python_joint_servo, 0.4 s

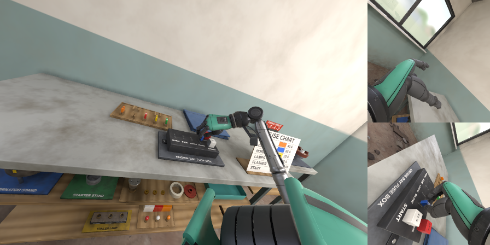R joints 148 134 -87 112 107 -87 -73, 335 -572 843, 36 -26 -90, 70 71 7, 2, tips 14 38 124, 22 55 125, 6 56 125, -10 43 56, -22 41 51. L joints 51 19 -28 144 -17 -74 112, 567 79 1000, 77 -64 -2, -63 -75 -20, 96, tips 15 12 123, 24 -105 124, 6 -106 125, -10 -40 66, -21 -39 60. Torso joints 58. Base. Head -59 14. Camera 235 -81 1095, 35 -84 -42, -79 -51 35
right.servo_j([2.590, 2.347, -1.514, 1.946, 1.876, -1.522, -1.265])
right.gripper.move(0.002)
right.move_thumb(0.014, 0.038, 0.124)
right.move_index(0.022, 0.055, 0.125)
right.move_middle(0.006, 0.056, 0.125)
right.move_ring(-0.010, 0.043, 0.056)
right.move_little(-0.022, 0.041, 0.051)
left.servo_j([0.886, 0.333, -0.485, 2.521, -0.299, -1.296, 1.960])
left.gripper.move(0.096)
left.move_thumb(0.015, 0.012, 0.123)
left.move_index(0.024, -0.105, 0.124)
left.move_middle(0.006, -0.106, 0.125)
left.move_ring(-0.010, -0.040, 0.066)
left.move_little(-0.021, -0.039, 0.060)
torso.move(0.058)
base.move(0.000, 0.000, 0.000)
head.move(-1.037, 0.241)

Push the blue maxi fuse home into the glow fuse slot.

right.servo_j([2.588, 2.360, -1.542, 1.947, 1.867, -1.499, -1.285])
right.gripper.move(0.000)
right.move_thumb(0.021, 0.080, 0.099)
right.move_index(0.019, 0.032, 0.114)
right.move_middle(0.005, 0.034, 0.112)
right.move_ring(-0.010, 0.042, 0.056)
right.move_little(-0.021, 0.041, 0.051)
left.servo_j([0.888, 0.331, -0.487, 2.519, -0.300, -1.297, 1.960])
left.move_index(0.023, -0.106, 0.124)
left.move_ring(-0.010, -0.041, 0.066)
